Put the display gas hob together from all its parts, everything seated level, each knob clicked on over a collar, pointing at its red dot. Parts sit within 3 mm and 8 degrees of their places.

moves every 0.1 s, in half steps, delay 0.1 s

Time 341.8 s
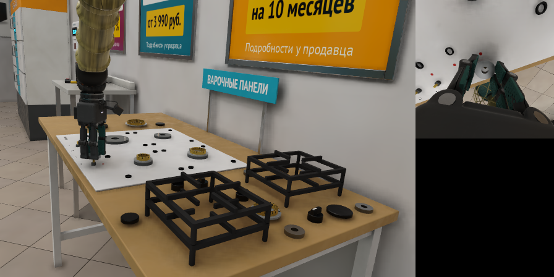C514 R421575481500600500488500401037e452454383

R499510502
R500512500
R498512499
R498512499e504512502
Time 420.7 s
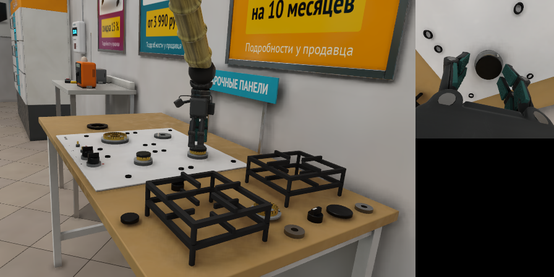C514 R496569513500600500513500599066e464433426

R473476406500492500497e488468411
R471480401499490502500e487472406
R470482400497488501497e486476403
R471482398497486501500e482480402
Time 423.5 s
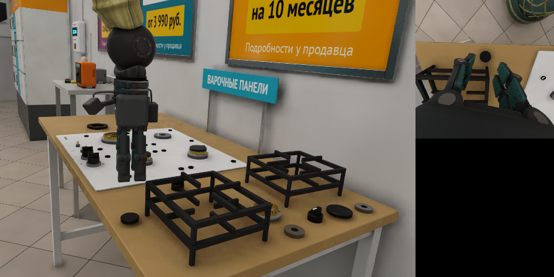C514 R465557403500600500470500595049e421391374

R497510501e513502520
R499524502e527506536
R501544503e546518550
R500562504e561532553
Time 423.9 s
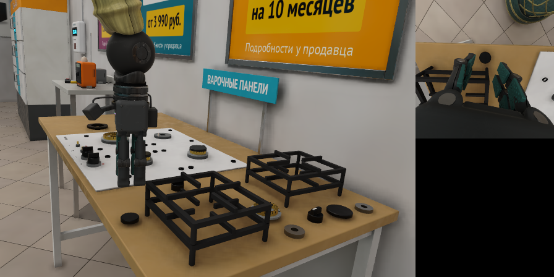C514 R465564403500600500470500595049e427392381

R498570504e565544548
R499568502e563546545
R499556502e552540539
R499542502e538532530
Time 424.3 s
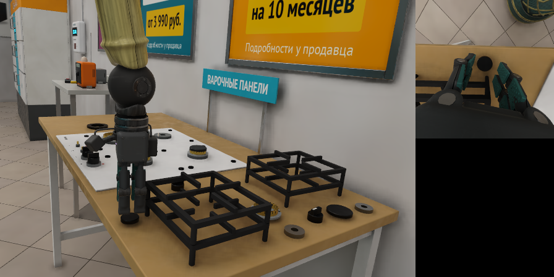C514 R465577403500600500470500595049e441402391

R500528500e525522521
R498516499e514514512
R497506501e506506505
Re501502503
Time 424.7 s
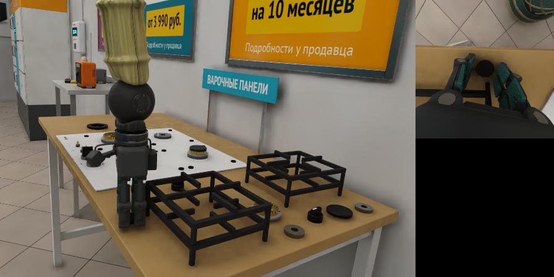C514 R465582403500600500470500595049e444405394

hold
hold
hold
R500500500500500500460
R500500500500500500460
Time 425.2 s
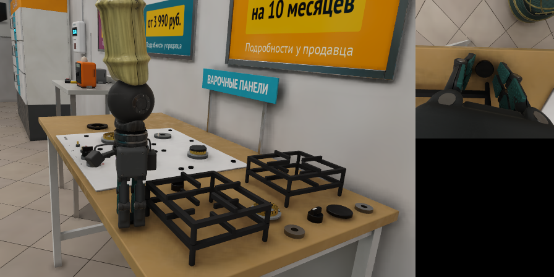C514 R465582403500600500470500595049e444405395

R499498502498500499460
R499498502498500499490
R499498502500500500490
R500498500500500500490
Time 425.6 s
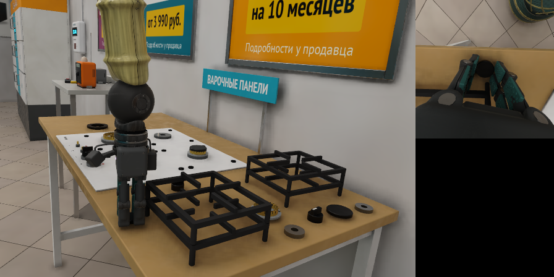C514 R465582404500600500470500595035e444405396

hold
hold
hold
hold
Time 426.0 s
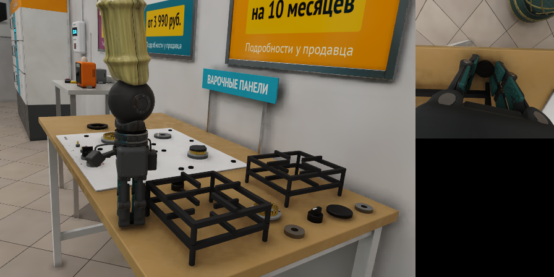C514 R465582403500600500470500595035e445405396

hold
R498488499
R497470501
R497444501e453462452
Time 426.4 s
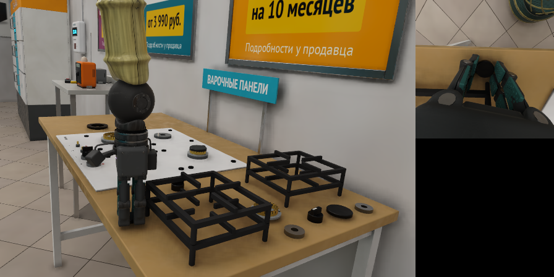C514 R465580403500600500470500595035e442403394

R498422504e432448439
R496408509e419442448
R492406525e419442466
R483426556e442454504
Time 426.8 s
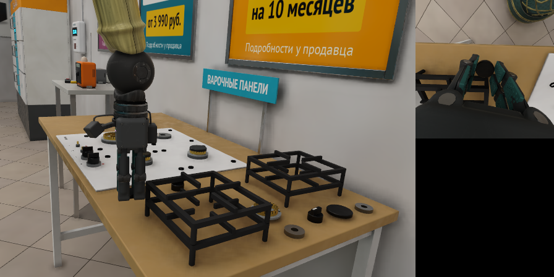C514 R465563405501600500470500595035e425390384

R474452583e469466545
R469476598e489478571
R470490601e499486578
R467502602e507494584
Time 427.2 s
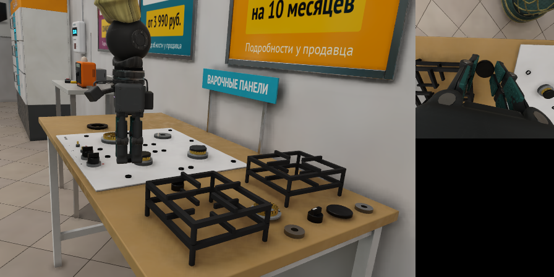C514 R458553426501600499470501595035e421384399

R467508602e509500585
R468512605e509504589
R468512605e507506589
R466512604e504508587
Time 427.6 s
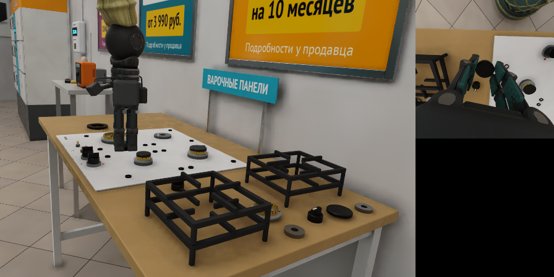C514 R452555445501600499470501595035e422384420

R467512602e500510585
R467514602e496512583
R468514605e494514580
R468514605e492516579
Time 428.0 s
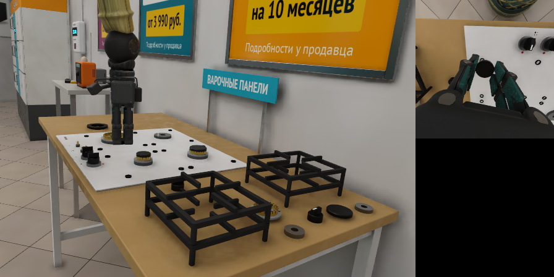C514 R445557467501600499470501595035e420386440

R467512602e488516577
R467512602e487516574
R468514605e487520572
R468514605e486522569
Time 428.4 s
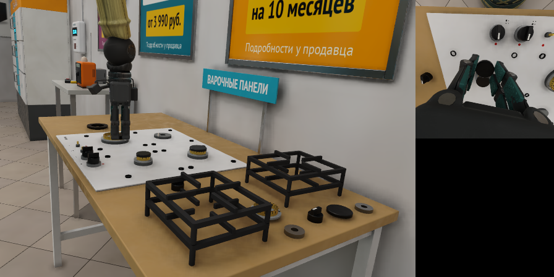C514 R438560489501600499470501595035e416389458

R467514602e485522566
R469512603504500502500e481522564
R469512603e479524563
R469512603e480526562
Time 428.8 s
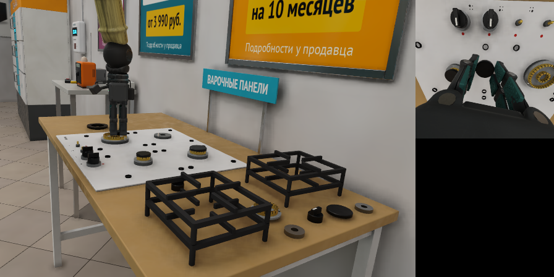C514 R431563512500600499470501595035e411394473

R467514602e480528562
R467514602e479530561
R468516600e479532559
R471516589e481530551
